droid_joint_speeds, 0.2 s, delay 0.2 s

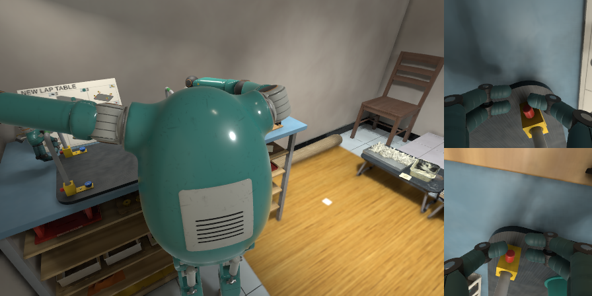R joints 88 26 -65 57 -87 73 12, 578 30 884, -1 37 -93, -84 -51 -19, 22, tips 0 -22 132, 12 17 131, -12 17 131. L joints 72 96 -88 69 -52 67 -31, 413 595 883, 7 -22 -97, 98 -14 10, 21, tips 0 21 131, 12 -17 131, -12 -17 131. Torso joints 467. Base. Camera -604 87 1466, 82 -20 -54, -25 -97 -1

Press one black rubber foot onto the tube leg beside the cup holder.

[0.01, -0.02, 0.00, -0.04, 0.00, 0.01, -0.02, 0.86, 0.000, 0.000, 0.000, 0.000, 0.000, 0.000, 0.000, 0.000, 0.000, 0.00, -0.02, 0.00, -0.03, 0.01, 0.01, -0.01, 0.86, 0.000, 0.000, 0.000, 0.000, 0.000, 0.000, 0.000, 0.000, 0.000, 0.000, 0.000, 0.000, 0.00]
